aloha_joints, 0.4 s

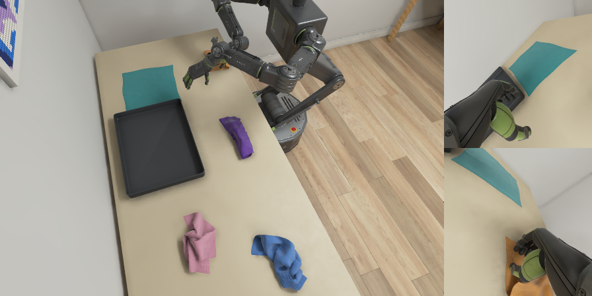R joints 106 4 -112 108 74 -102 131, 425 -35 797, 0 -19 -98, 84 -53 10, 26, tips 14 27 124, 21 68 125, 4 68 125, -13 69 122, -27 70 110. L joints 102 42 -93 92 76 -64 41, 589 161 905, 2 -2 -100, -97 25 -3, 70, tips 15 -5 124, 21 -89 125, 4 -90 125, -13 -90 122, -28 -92 108. Torso joints 260. Base. Camera 789 1081 1835, -17 -49 -85, -95 33 0
[1.787, 0.726, -1.626, 1.602, 1.323, -1.113, 0.708, 0.73, 0.015, -0.005, 0.124, 0.021, -0.089, 0.125, 0.004, -0.090, 0.125, -0.013, -0.090, 0.122, -0.028, -0.092, 0.108, 1.846, 0.072, -1.953, 1.879, 1.287, -1.776, 2.289, 0.27, 0.014, 0.027, 0.124, 0.021, 0.068, 0.125, 0.004, 0.068, 0.125, -0.013, 0.069, 0.122, -0.027, 0.070, 0.110, 0.260, 0.000, 0.000, 0.000]

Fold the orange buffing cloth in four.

[1.786, 0.726, -1.626, 1.602, 1.323, -1.113, 0.708, 0.73, 0.015, -0.005, 0.124, 0.021, -0.090, 0.125, 0.004, -0.090, 0.125, -0.013, -0.090, 0.122, -0.028, -0.092, 0.109, 1.854, 0.113, -1.968, 1.935, 1.212, -1.699, 2.185, 0.42, 0.017, 0.016, 0.125, 0.021, 0.071, 0.125, 0.004, 0.072, 0.125, -0.013, 0.073, 0.122, -0.027, 0.074, 0.110, 0.259, 0.000, 0.000, 0.000]
